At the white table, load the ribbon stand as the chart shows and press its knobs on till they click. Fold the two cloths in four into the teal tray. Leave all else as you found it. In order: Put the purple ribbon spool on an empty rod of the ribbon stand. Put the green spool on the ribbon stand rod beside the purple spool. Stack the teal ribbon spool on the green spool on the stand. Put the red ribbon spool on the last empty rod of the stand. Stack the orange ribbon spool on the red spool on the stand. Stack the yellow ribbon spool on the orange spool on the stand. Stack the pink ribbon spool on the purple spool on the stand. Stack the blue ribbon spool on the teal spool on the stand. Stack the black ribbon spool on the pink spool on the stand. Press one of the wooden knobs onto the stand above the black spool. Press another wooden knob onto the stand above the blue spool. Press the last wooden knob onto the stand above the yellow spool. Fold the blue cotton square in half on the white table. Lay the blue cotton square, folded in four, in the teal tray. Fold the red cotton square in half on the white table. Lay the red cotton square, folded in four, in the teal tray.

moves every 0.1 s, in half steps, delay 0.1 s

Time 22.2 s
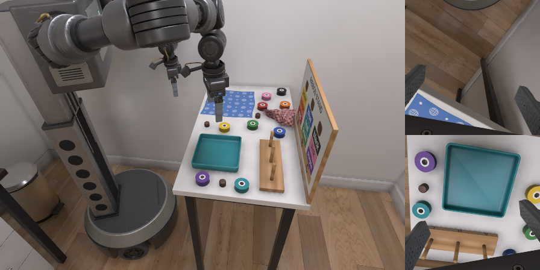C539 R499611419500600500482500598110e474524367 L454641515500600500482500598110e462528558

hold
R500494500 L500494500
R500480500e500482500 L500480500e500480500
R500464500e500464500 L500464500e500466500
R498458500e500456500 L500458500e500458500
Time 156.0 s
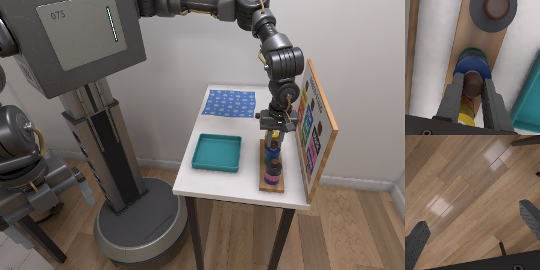C539 R420601315500600500569500573110e363514304 L549641406500600501401500516023e532543457

L500506500
L500506500
L500504500
L500504500
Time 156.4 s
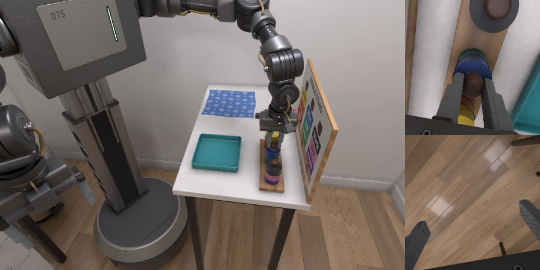C539 R420601315500600500569500573110e363514304 L549642406500600501401500516023e532544457

L500504500
L500508500
hold
L500500500
hold
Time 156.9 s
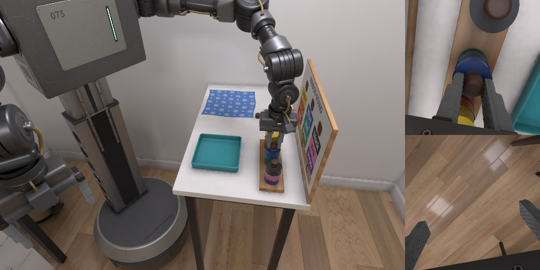C539 R420601315500600500569500573110e363514304 L549642406500600500401500516023e532544456

hold
hold
hold
hold
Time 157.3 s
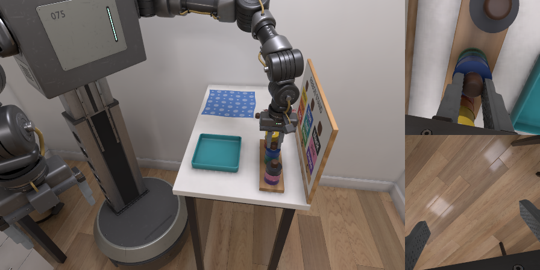C539 R420601315500600500569500573110e363514304 L549642406500600501401500516023e532544457

L500502500
hold
L500504500
L500506500
hold
L500508500
L500510500
L500512500
hold
L500514500
L500516500
L500518500
hold
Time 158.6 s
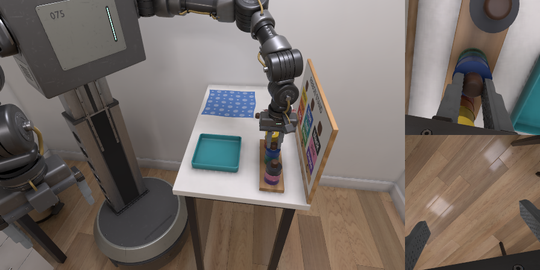C539 R419601315500600500569500573110e363514304 L549642406500600500401500516023e532544456

L500520500
hold
L500520502
L500520502
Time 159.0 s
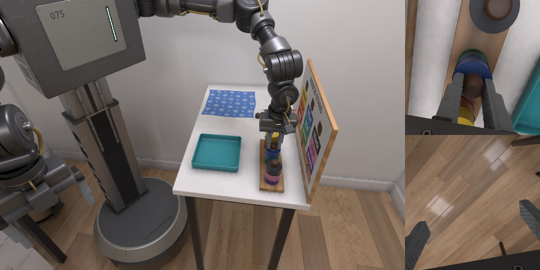C539 R419601315500600500569500573110e363514304 L549643406500600500401500516023e531545456

L500520502
L500520502
L500522502
hold
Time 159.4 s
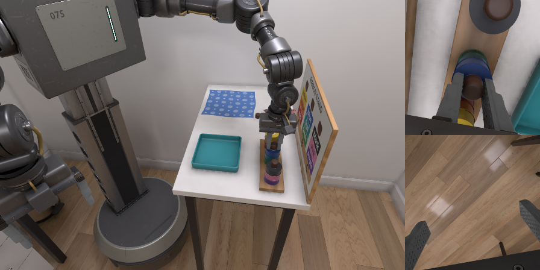C539 R419601315500600500569500573110e363514304 L549643406501600500401500516023e531545456

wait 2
L500514502
L500510502
L500506502
L500502502500500502510
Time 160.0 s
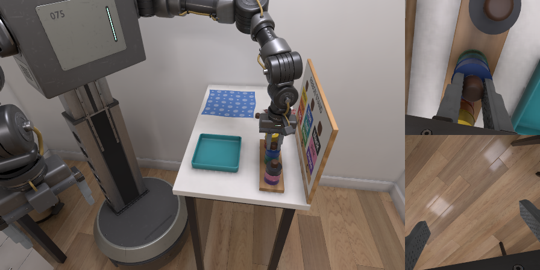C539 R420601315500600500569500573110e363514304 L549644406500600500401500516023e531545456

L500502502500500502508
hold
hold
L502498500
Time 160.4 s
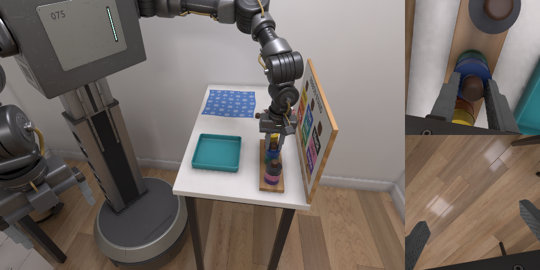C539 R420601315500600500569500573110e363514304 L549644406499600500401499516031e532545456

L502488500
L500476500
L500468500
L500470500
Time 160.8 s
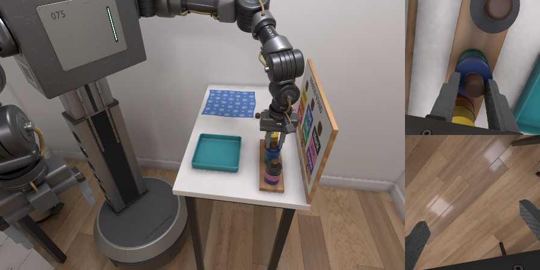C539 R420601315500600500569500573110e363514304 L549642406499600500401499516031e532544457

L500480500
hold
hold
L500500500500500500469
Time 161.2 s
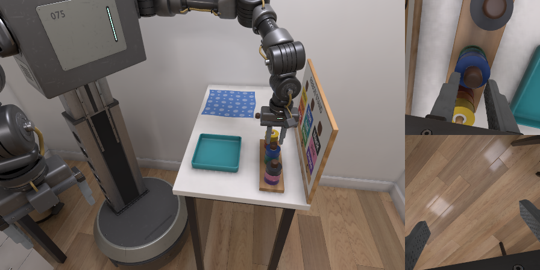C539 R420601315500600500569500573110e363514304 L549637406499600500401499516031e532541458

L500500500
hold
hold
hold
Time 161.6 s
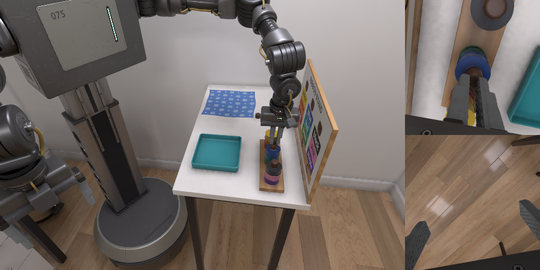C539 R420601315500600500569500573110e363514304 L549637406499600500401499516002e532541458

hold
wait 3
L500502500
L500504500
L500506500
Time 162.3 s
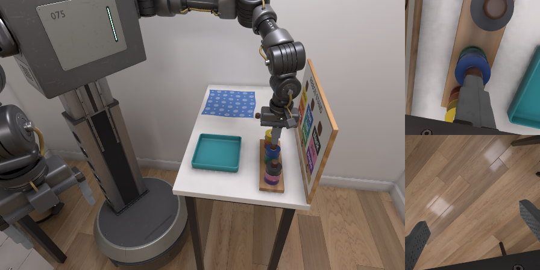C539 R420601315500600500569500573110e363514304 L549638406499600500401499516000e532541458

L500506500
L500506502
hold
L500508502
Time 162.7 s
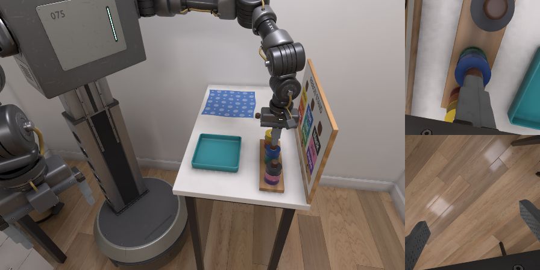C539 R420601315500600500569500573110e363514304 L549638406500600500401500516000e532541457

L500510502
L500512502
L500514502
L500516502
L500518502
L500520502
L500522502
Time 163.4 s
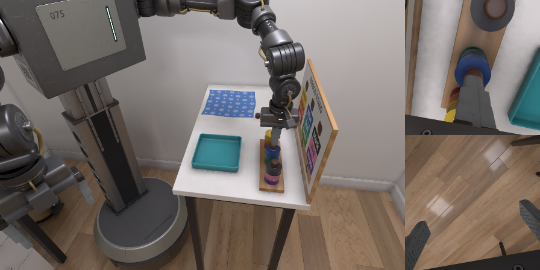C539 R419601315500600500569500573110e363514304 L549638406500600500401500516000e532542457

L500524502
L500526502
L500528502
L500528502
L500530502
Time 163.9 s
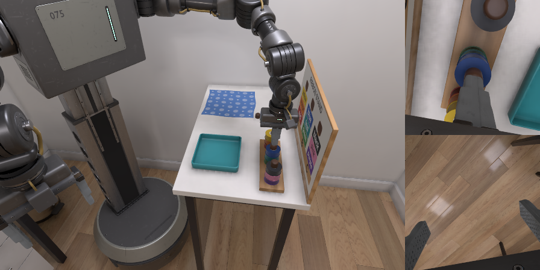C539 R419601315500600500569500573110e363514304 L549638406500600500401500516000e532542457

L500532502
L500534502
L500536502
L500538502
L506506497500500500500
hold
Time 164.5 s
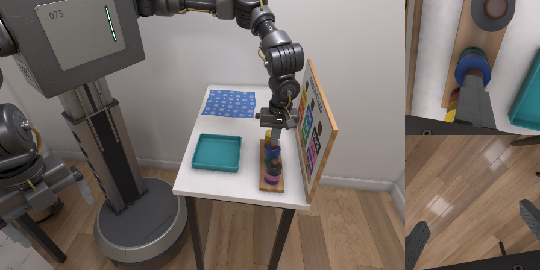C539 R419601315500600500569500573110e363514304 L549638406500600500401501516000e532542457

hold
L500506502
hold
hold
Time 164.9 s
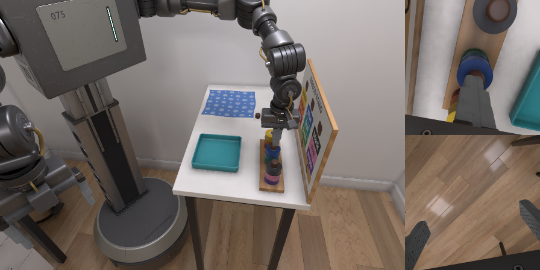C539 R420601315500600500569500573110e363514304 L550638405500600500401500516000e532542457

L500500502502500502500
L500496502502500502536
L500494500
hold
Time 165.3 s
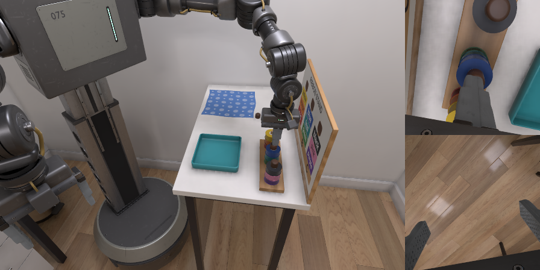C539 R420601315500600500569500573110e363514304 L550638405500600501401500516000e532542457

hold
hold
hold
hold
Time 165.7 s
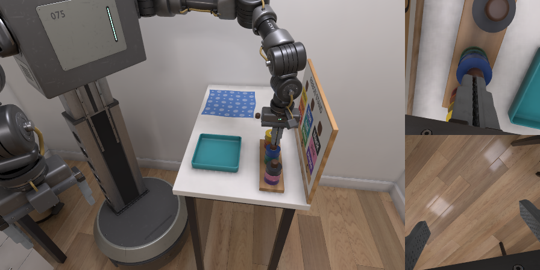C539 R420601315500600500569500573110e363514304 L549638405500600501401500516010e532541457

hold
L500502502
L498512504
L496522503
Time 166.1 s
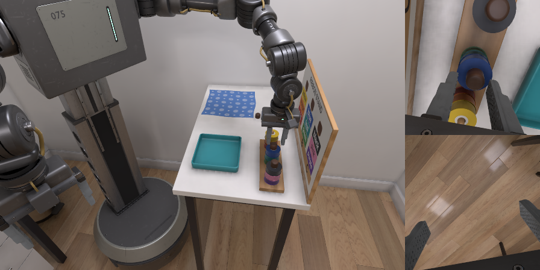C539 R420601315500600500569500573110e363514304 L549638405500600500401500516036e532541457

L496526503
L498524502
L500516500
hold
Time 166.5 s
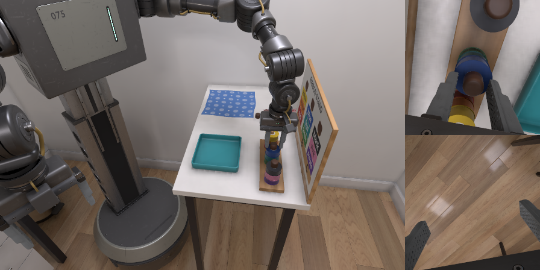C539 R420601315500600500569500573110e363514304 L549643406500600501401499516036e532544457

hold
L500500500500500500464
hold
hold
hold
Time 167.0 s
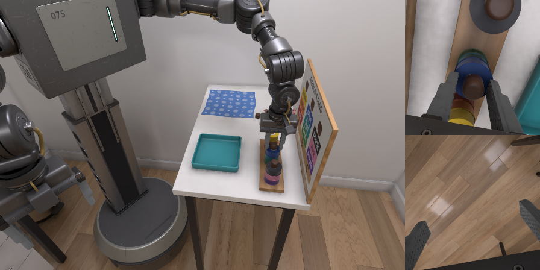C539 R420601315500600500569500573110e363514304 L549643406499600501401499516029e531545456

hold
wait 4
L500498500
L500496500
hold
